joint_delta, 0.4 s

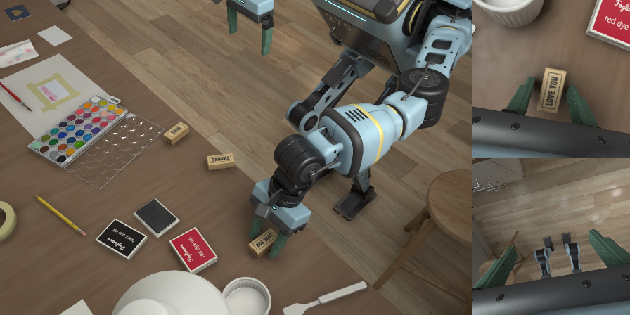R joints 152 17 -86 91 -67 100 -104, 497 -37 187, 0 0 -100, 0 -100 0, 110. L joints 132 28 -97 40 93 -71 13, 781 341 21, 33 -1 -95, 0 -100 1, 50. Torso joints 215. Camera 1155 691 820, -44 -52 -73, -76 65 0

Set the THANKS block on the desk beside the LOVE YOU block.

L535504515536496457500500
